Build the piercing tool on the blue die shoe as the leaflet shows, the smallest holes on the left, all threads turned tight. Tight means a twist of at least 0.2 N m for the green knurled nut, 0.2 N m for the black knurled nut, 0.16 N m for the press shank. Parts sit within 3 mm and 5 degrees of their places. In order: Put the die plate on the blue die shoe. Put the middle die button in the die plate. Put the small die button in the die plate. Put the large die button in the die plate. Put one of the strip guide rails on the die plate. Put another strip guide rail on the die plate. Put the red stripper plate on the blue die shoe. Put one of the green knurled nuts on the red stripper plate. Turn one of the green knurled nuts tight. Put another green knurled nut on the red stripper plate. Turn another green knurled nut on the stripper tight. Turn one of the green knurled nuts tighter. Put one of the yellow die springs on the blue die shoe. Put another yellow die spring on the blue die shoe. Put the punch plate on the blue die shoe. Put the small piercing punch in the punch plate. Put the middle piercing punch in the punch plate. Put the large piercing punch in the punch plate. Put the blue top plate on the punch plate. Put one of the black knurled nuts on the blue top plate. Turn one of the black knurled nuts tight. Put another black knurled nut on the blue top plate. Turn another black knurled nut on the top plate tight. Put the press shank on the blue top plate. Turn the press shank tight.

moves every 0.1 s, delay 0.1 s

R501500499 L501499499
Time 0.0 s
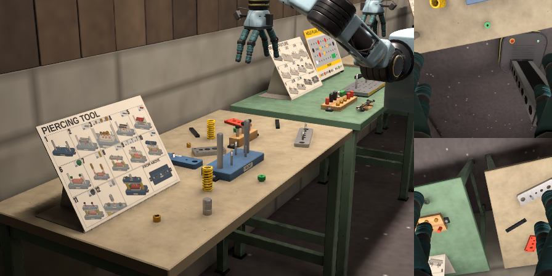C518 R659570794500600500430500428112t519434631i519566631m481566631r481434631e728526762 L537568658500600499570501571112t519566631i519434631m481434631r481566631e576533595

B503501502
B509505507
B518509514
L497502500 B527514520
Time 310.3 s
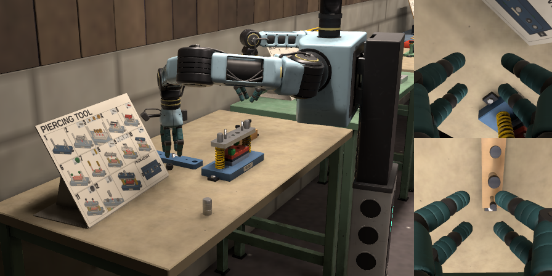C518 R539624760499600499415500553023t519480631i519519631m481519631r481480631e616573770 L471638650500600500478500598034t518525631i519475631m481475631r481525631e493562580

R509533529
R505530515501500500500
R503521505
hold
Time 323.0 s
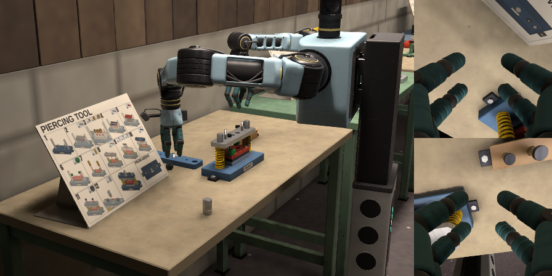C518 R528624737500600499568501574027t519478631i519522631m481521631r481479631e596575771 L471638650500600500478500598034t518525631i519475631m481475631r481525631e493563580

R506533526501524500500
R504533514
R502525506
R501514501
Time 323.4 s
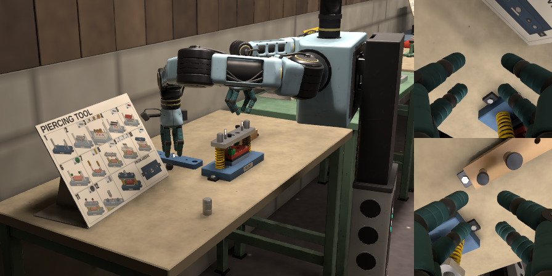C518 R530633748500600500588500548027t519478631i519522631m481521631r481479631e603576771 L471638650500600500478500598034t518525631i519475631m481475631r481525631e493563580

hold
hold
hold
hold
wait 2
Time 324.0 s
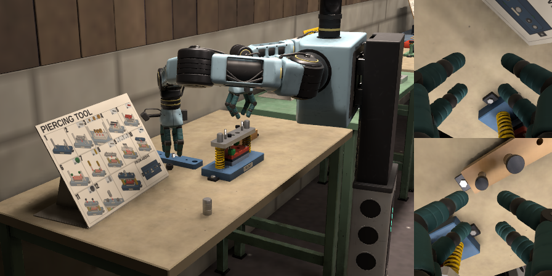C518 R530636748500600500588500547027t519478631i519522631m481521631r481479631e603577771 L471638650500600500478500598034t518525631i519475631m481475631r481525631e493563580

R500499498
hold
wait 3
R501502499
R501507499
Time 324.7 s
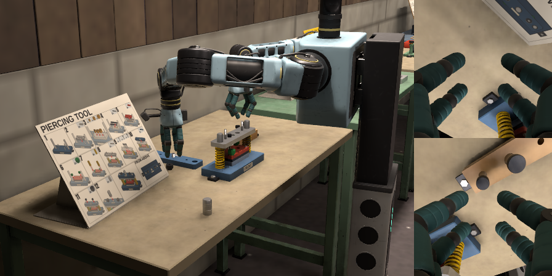C518 R529636748500600500588500547027t519478631i519522631m481521631r481479631e602577771 L471638650500600500478500598034t518525631i519475631m481475631r481525631e493563580

R501514499e498500500
R501521499
R501525499
R501526499
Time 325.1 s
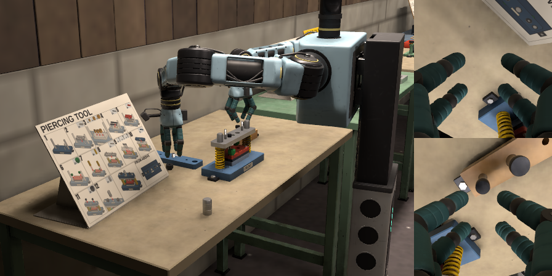C518 R529641748500600500588500547027t519478631i519522631m481521631r481479631e602578771 L471638650500600500478500598034t518525631i519475631m481475631r481525631e493563580

R501521500
R501515499t500504500i500495500m500495500r500504500
R501508499500500500500
R501504499t500504500i500495500r500504500
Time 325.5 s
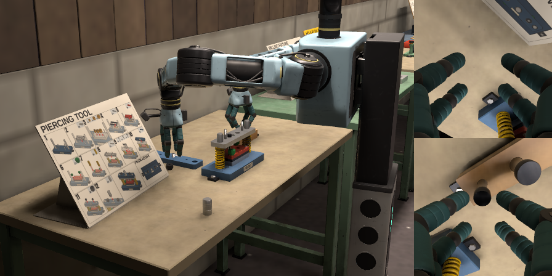C518 R529648748500600500588500547023t519480631i519520631m481519631r481480631e601579771 L471638650500600500478500598034t518525631i519475631m481475631r481525631e493563580

R501502499t500504500i500495500m500495500r500504500
Rt500504500i500495500m500495500r500504500
Rt500504500i500495500m500495500r500504500
Rt500499500i500501500m500495500r500504500
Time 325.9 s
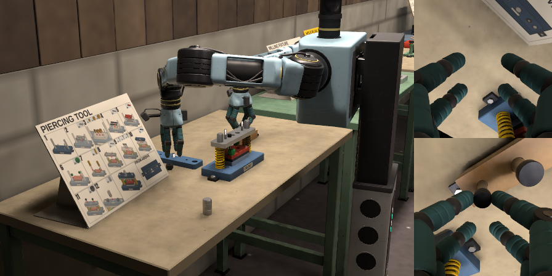C518 R530649748500600500588500547015t519484631i519515631m481515631r481484631e601580771 L471638650500600500478500598034t518525631i519475631m481475631r481525631e493563580

Ri500500499m500495500r500504500
Rm500495500r500504500
Rm500495500r500504500
Rm500495500r500504500
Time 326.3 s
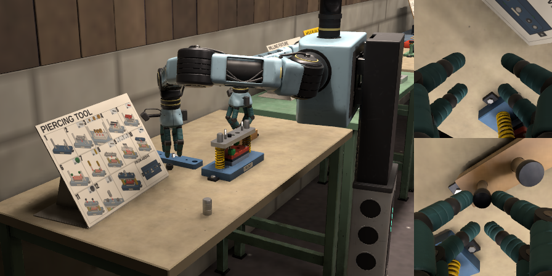C518 R530649748500600500588500547016t519483631i519516631m481508631r481490631e601580771 L471638650500600500478500598034t518525631i519475631m481475631r481525631e493563580

Rr500504500
Rr500504500
Rt500502500i500497500m500497499r500503499
Rt500506498i500492497m500492496r500507496
Rt500508497i500489496m500488494r500510495
R500498499
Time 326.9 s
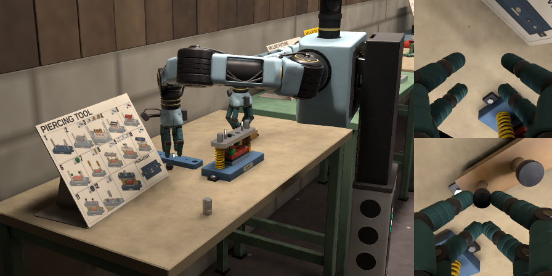C518 R530649748500600500588500547014t519484631i519514631m481505631r481493631e601580771 L471638650500600500478500598034t518525631i519475631m481475631r481525631e493563580

R501493499
R501485499
R501471498500499500500
R500457495500497500500
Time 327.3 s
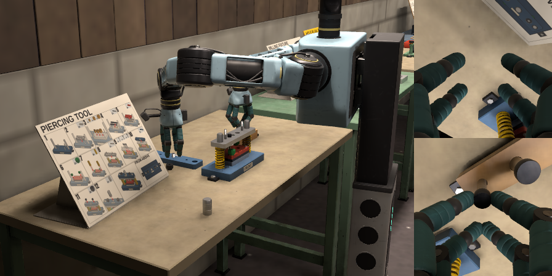C518 R530646748500600500588500547013t519485630i519514631m481505631r481493631e602579771 L471638650500600500478500598034t518525631i519475631m481475631r481525631e493563580

R499446487500491500500
R498441477500484500500
R497439466500475500500
R497439457500466500500
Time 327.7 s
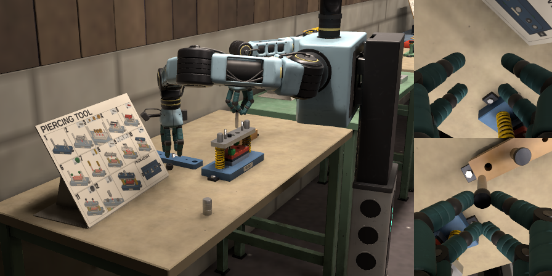C518 R529630744500600500583500556013t519485630i519514631m481505631r481493631e601576771 L471638650500600500478500598034t518525631i519475631m481475631r481525631e493563580

R497444452500459499500e465485496
R497452449500454499500e462486493
R497466448500452499500e460489491
R496480448500451500500e461491489
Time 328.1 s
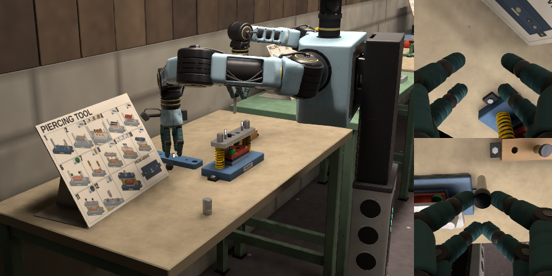C518 R528614731500600500557500582013t519485630i519514631m481505631r481493631e592572770 L471638650500600500478500598034t518525631i519475631m481475631r481525631e493563580

R496490448500451500500e460496487
R496496448500451500500e460499485
R497498448499452500500e460500482
R497499448499453500500
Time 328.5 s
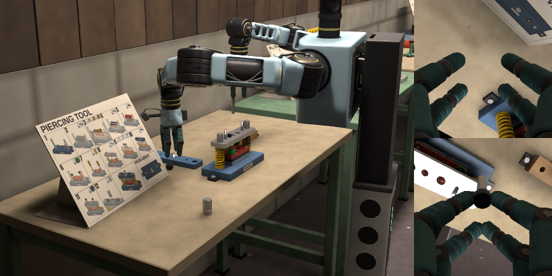C518 R526609714500600501506499600013t519485630i519514631m481505631r481493631e579570766 L471638650500600500478500598034t518525631i519475631m481475631r481525631e493563580

R497500450499457500500
R497501454499463500500
R498509463499472500500
R499518473499480500500
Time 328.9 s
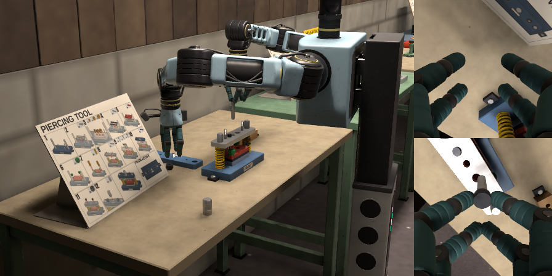C518 R524610697500600501454500589013t519485630i519514631m481505631r481493631e567570760 L471639650500600500478500598034t518525631i519475631m481475631r481525631e493563580

R500522484
R501521493
R502514498
hold
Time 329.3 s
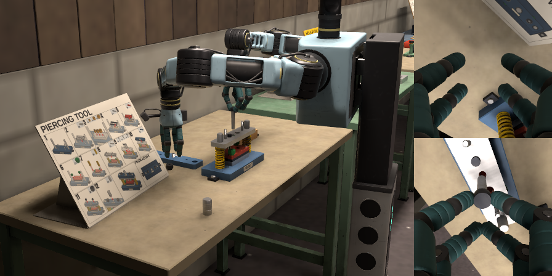C518 R524616692501600500443500582013t519485630i519514631m481505631r481493631e562573756 L471639650500600500478500598034t518525631i519475631m481475631r481525631e493563580

hold
hold
R501500500
hold
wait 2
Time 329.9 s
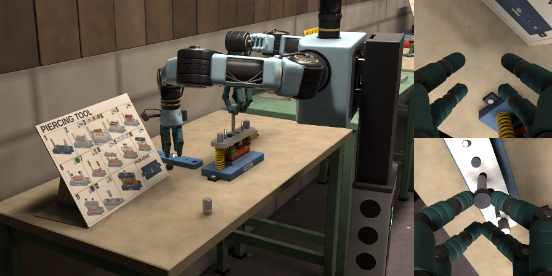C518 R524618692500600500443500582013t519485630i519514631m481505631r481493631e562574757 L471639650500600500478500598034t518525631i519475631m481475631r481525631e493563580

R501500500
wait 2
R501502500501499501500
R501505500502499502500t500505499i500489496
R502507500
R502507500
R501507500
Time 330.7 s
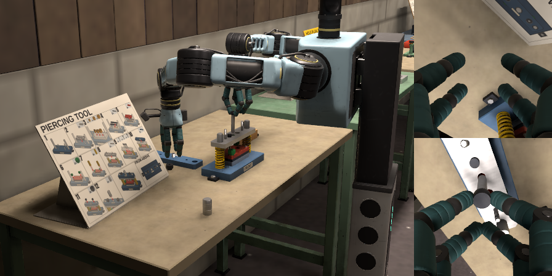C518 R524619692499600501442498582013t519484631i519513630m481505631r481493631e562574756 L471639650500600500478500598034t518525631i519475631m481475631r481525631e493563580

R501506500
R501506500
R501505500
hold
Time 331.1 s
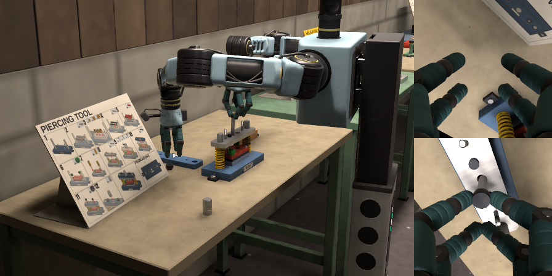C518 R524621692499600501442498582013t519484631i519513630m481505631r481493631e562575757 L471638650500600500478500598034t518525631i519475631m481475631r481525631e493563580

hold
hold
hold
hold
R502499500
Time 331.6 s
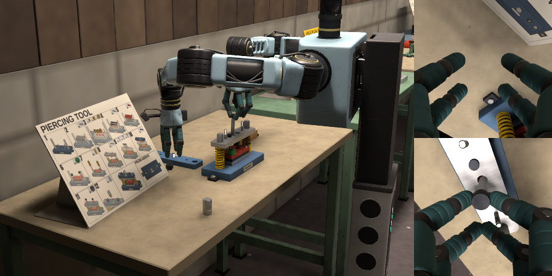C518 R524622692498600501442498582012t519484631i519513630m481505631r481493631e563575757 L471639650500600500478500598034t518525631i519475631m481475631r481525631e493563580

R502497500
R501495500
R501494500t499507497i500491497
R501494500
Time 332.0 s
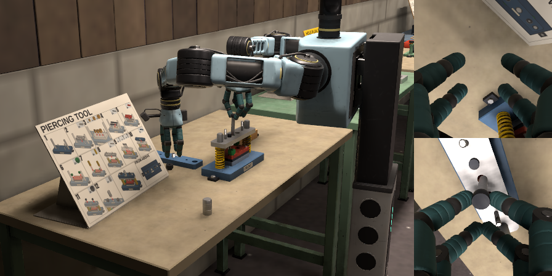C518 R524621692499600501442498582013t519484631i519513630m481505631r481493631e562575757 L471639650500600500478500598034t518525631i519475631m481475631r481525631e493563580

hold
hold
hold
hold
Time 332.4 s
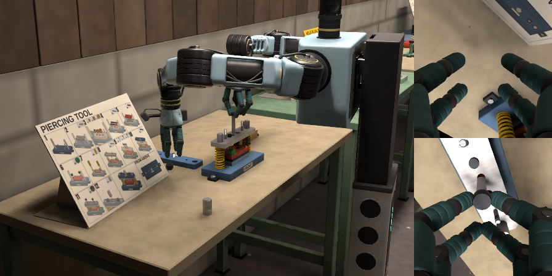C518 R524620692499600502442498582013t518485630i519514631m481505631r481493631e562574757 L471638650500600500478500598034t518525631i519475631m481475631r481525631e493563580

R501501500500500501500
R501501500500500502500
R501502500
R502503500
R501504500
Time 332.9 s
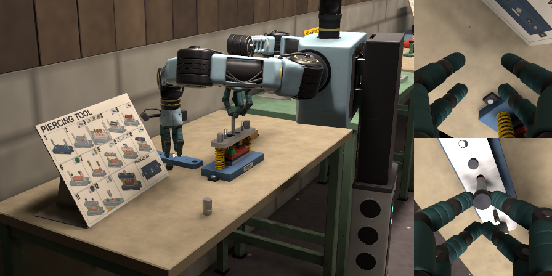C518 R524620692497600501442497582013t518485630i519514631m481505631r481493631e563575757 L471639650500600500478500598034t518525631i519475631m481475631r481525631e493563580

R501505500
R501505500
R501505500
hold
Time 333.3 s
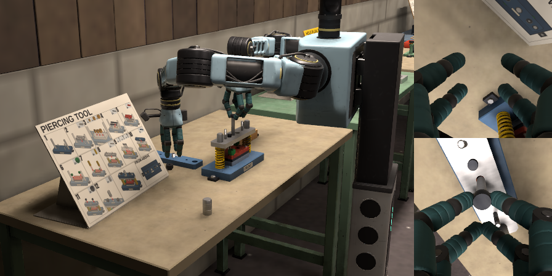C518 R524622692497600502442497582013t518485630i519514631m481505631r481493631e563575757 L471639650500600500478500598034t518525631i519475631m481475631r481525631e493563580

Ri499489496
Ri499489496
Ri499489496
Ri499490496
Ri499490496
R502501499i498489496
R502504499t501506499i498489496
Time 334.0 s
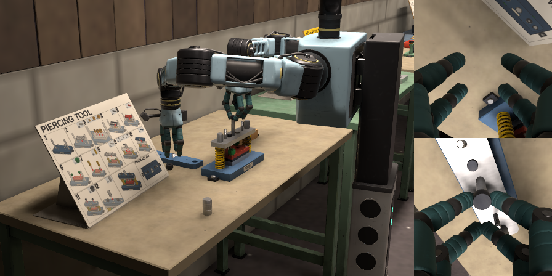C518 R524623692497600502442497582013t518485630i519514631m481505631r481493631e563576757 L471639650500600500478500598034t518525631i519475631m481475631r481525631e493563580

R501510499i498489496
R501517499i498490496
R501524499t500506498i498490496
R501527500i498490496
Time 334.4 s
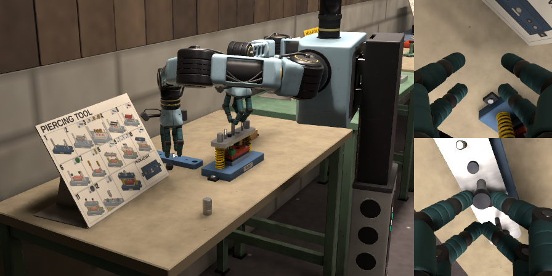C518 R524627692497600501442497582013t519484631i519513631m481505631r481493631e563577757 L471638650500600500478500598034t518525631i519475631m481475631r481525631e493563580

R501525500i498490496
R501519500i498490496
R502512500i498490496
Ri498490496
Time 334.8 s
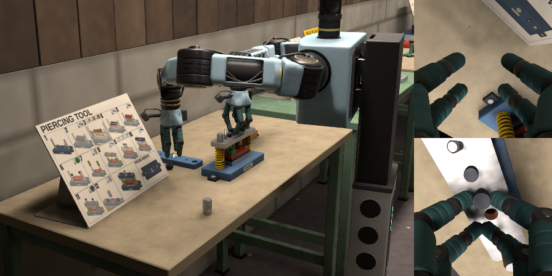C518 R524634692497600502442497582013t519484631i519513631m481505631r481493631e563581757 L471639650500600500478500598034t518525631i519475631m481475631r481525631e493563580

Ri498490496
R501500500i498490496
Ri498490496
Ri498490496
Rt500505498i498492497m500492496r500507497
Rt500502499i499497499m500497499r500503499
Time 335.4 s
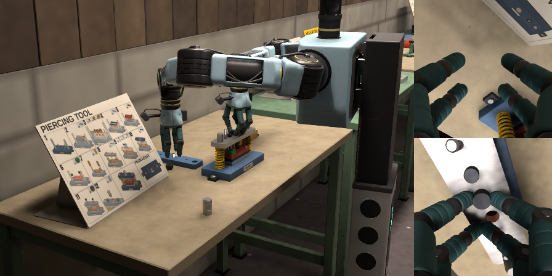C518 R524635692497600501442497582013t519485631i519513631m481505631r481493631e564581757 L471639650500600500478500598034t518525631i519475631m481475631r481525631e493563580

Rt500499500i500501500m500501500r500499500
Rt500497500i500503500m500503500r500497500
Rt500495500i500505500m500505500r500495500
hold
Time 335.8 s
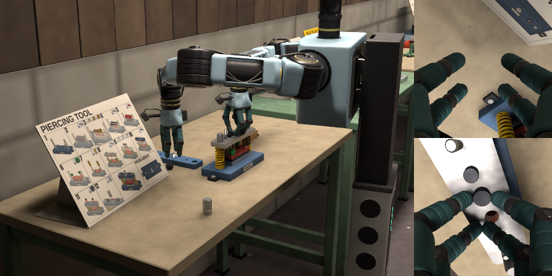C518 R524635692497600502442497582017t519482631i519516631m481507631r481491631e564581757 L471639650500600500478500598034t518525631i519475631m481475631r481525631e493563580

Ri500501500r500496500
Rt500498500i500499500
R501499500r500498500
R501492500
R501482501t500494500i500505500m500512500r500490500
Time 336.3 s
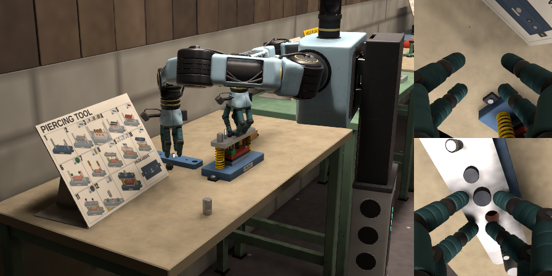C518 R524635692497600501442497582023t519479631i519518631m481510631r481487630e564581757 L471639650500600500478500598034t518525631i519475631m481475631r481525631e493563580

R502466506500501500500t500497500i500506500m500513500
R504456515499503500500t500499500
R508458534499506500500
R512468551499508499500t500501500r500498501
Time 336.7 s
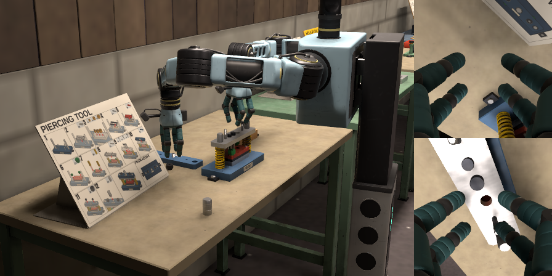C518 R524625694497600501444497583031t519475631i519523631m481522631r481478631e565578758 L471639650500600500478500598034t518525631i519475631m481475631r481525631e493563580

R514481566500510499500
R516490575500512498500e563492527
R517496579500512498500
R517499581500513498500
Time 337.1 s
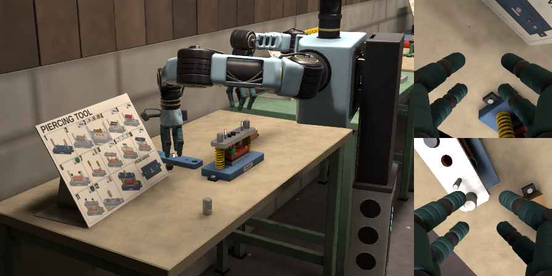C518 R528619712497600500452499587031t519476631i519523631m481523631r481476631e581574767 L471638650500600500478500598034t518525631i519475631m481475631r481525631e493563580

R517500581500513499500
R518501581501513499500
R517507580501513499500
R517516577501512498500
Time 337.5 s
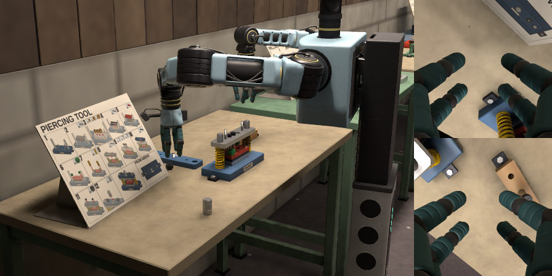C518 R533619740499600499466500594031t519476631i519523631m481523631r481476631e602573771 L471638650500600500478500598034t518525631i519475631m481475631r481525631e493563580

R514531565501510499500
R512544550501508499500
R508545531
R506537516
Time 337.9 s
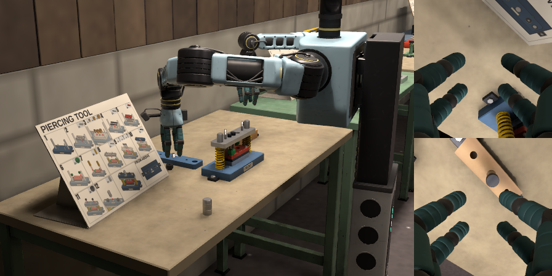C518 R537628760500600499476501597031t519476631i519523631m481523631r481476631e613574771 L471638651500600500478500598034t518525631i519475631m481475631r481525631e493563580

R503523506
R502512502501501500500
hold
hold
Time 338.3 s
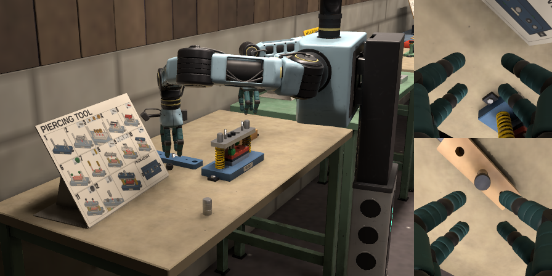C518 R538636763500600500478500598031t519476631i519523631m481523631r481476631e614575770 L471638650500600500478500598034t518525631i519475631m481475631r481525631e493563580

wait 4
R500498498
hold
hold
R501499498
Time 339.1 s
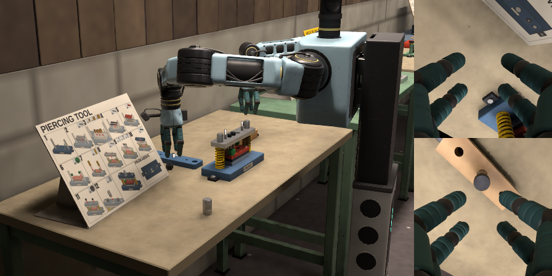C518 R538636763500600500478500598031t519476631i519523631m481523631r481476631e614575770 L471638650500600500478500598034t518525631i519475631m481475631r481525631e493563580

hold
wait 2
R501503499
R500507499
R500514499
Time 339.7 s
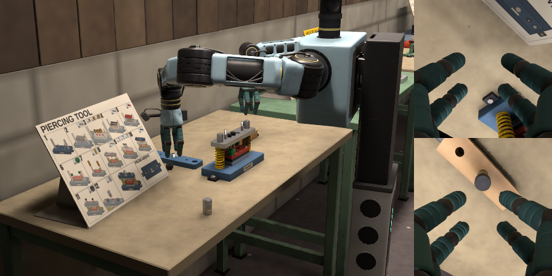C518 R538636763500600500478500598031t519476631i519523631m481523631r481476631e614575770 L471638650500600500478500598034t518525631i519475631m481475631r481525631e493563580

R501521499
R501526499
R501526499
R501521499
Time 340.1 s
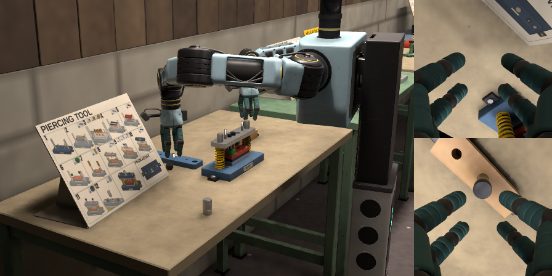C518 R538642763501600500478500598031t519476631i519523631m481523631r481476631e614576770 L471638650500600500478500598034t518525631i519475631m481475631r481525631e493563580

R501515498t500505500i500495500m500495500r500506500
R501509499
Rt500505500i500495500m500495500r500506500
Rt500505500i500495500m500495500r500506500
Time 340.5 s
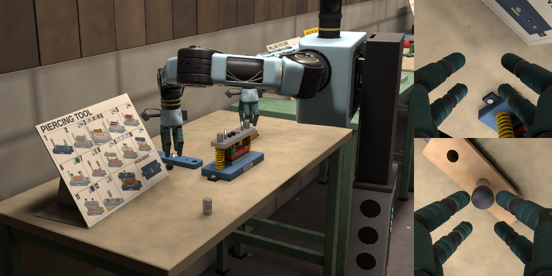C518 R538649763500600500478500598023t519480631i519520631m481519631r481481631e613578770 L471638650500600500478500598034t518525631i519475631m481475631r481525631e493563580

R501500499t500505500i500495500m500495500r500506500
Rt500499500i500499500m500495500r500506500
Rm500495500r500506500
Rm500495500r500506500
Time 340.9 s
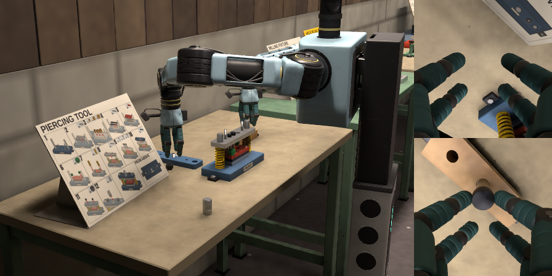C518 R538649763500600500478500598020t519482631i519518632m481514631r481488632e613578770 L471638650500600500478500598034t518525631i519475631m481475631r481525631e493563580

Rm500495500r500506500
Rm500495500r500506500
Rm500495500
Rt500501500i500497499m500498499r500503499
Rt500505499i500492498m500494497r500507496
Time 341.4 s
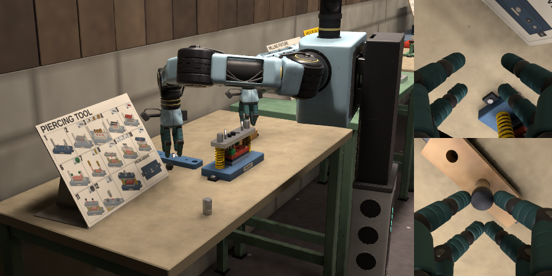C518 R538649763500600500478500598021t519481631i519518631m481508632r481494632e613578770 L471638650500600500478500598034t518525631i519475631m481475631r481525631e493563580

Rt500508498i500488496m500490495r500511494
Rm500490495
Ri500489496m500489495r500511495
R501498499
R501493499
R500485498
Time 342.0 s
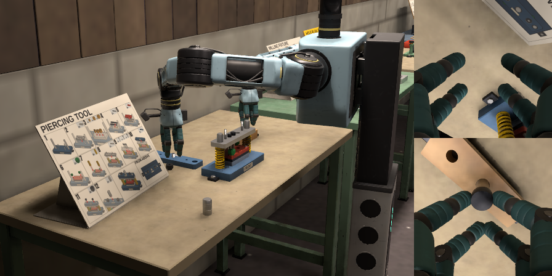C518 R538649763500600500478500598017t519482631i519516631m481507631r481496631e613578770 L471638650500600500478500598034t518525631i519475631m481475631r481525631e493563580

R500471497
R500458493
R499447482
R497441468500501500500e491489502
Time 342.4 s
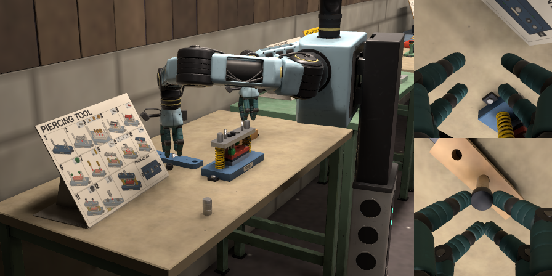C518 R538642762500600500478500598017t519482631i519516631m481507631r481496631e614576770 L471638651500600500478500598034t518525631i519475631m481475631r481525631e493563580

R494439452500502501500
R492439440
R492444433500502500500
R492452429500502500500
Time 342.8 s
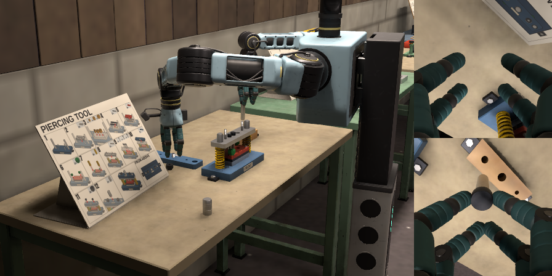C518 R537625753499600500480500598017t519482631i519516631m481507631r481496631e610573771 L471638651500600500478500598034t518525631i519475631m481475631r481525631e493562580

R492466428499503500500e448491497 Le500501501
R492479427499503500500
R492489427499503500500
R492495428
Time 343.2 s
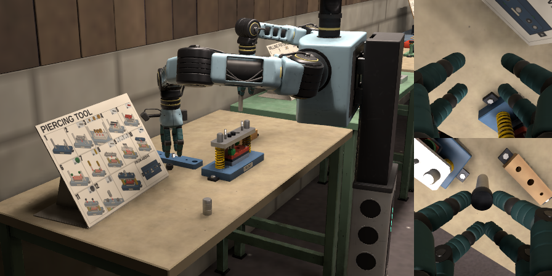C518 R533610728498600500483499598017t519482631i519516631m481507631r481496631e595571771 L471639650500600500478500598034t518525631i519475631m481475631r481525631e493562580

R492498430499502501500
R493502435499502501500
R495510447499502501500
R497518461
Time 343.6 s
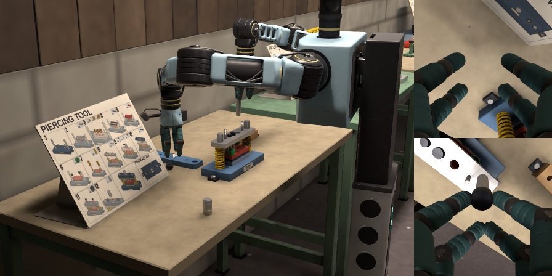C518 R530609706498600501485499599017t519482631i519516631m481507631r481496631e576570765 L471639650500600500478500598034t518525631i519475631m481475631r481525631e493562580

R499522476
R500521488
R501514496
hold
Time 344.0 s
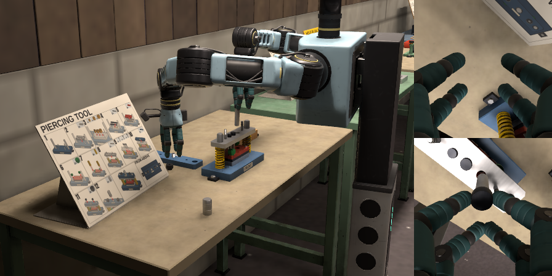C518 R528615696498600500486499599017t519482631i519516631m481507631r481496631e568572761 L471639650500600500478500598034t518525631i519475631m481475631r481525631e493562580

R501502499
hold
hold
hold
